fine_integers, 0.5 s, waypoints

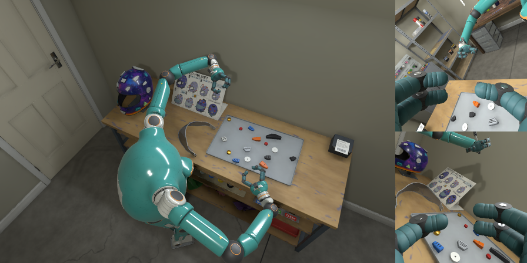R 480 -129 1055, -3 100 7, 87 0 50, 28, tips 0 -23 129, 12 21 131, -12 22 131. L 479 305 1245, -3 -97 -23, -69 19 -70, 30, tips 0 24 130, 12 -23 131, -12 -23 131. Base. Camera 84 -682 2211, 14 60 -79, 96 -28 -5
48013,-12934,105517,-8462,-15302,-16034,2774,0,-2330,12902,1151,2133,13055,-1152,2175,13073,47942,30485,124497,7784,-19999,15620,2967,0,2409,12950,1151,-2261,13088,-1152,-2276,13067,0,0,0

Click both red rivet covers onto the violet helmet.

47851,-12979,94478,-8419,-15360,-16073,2787,0,-2322,12904,1151,2144,13047,-1152,2186,13064,48526,30175,111740,7887,-20905,15140,2979,0,2401,12952,1152,-2271,13080,-1151,-2221,13063,5,3,0
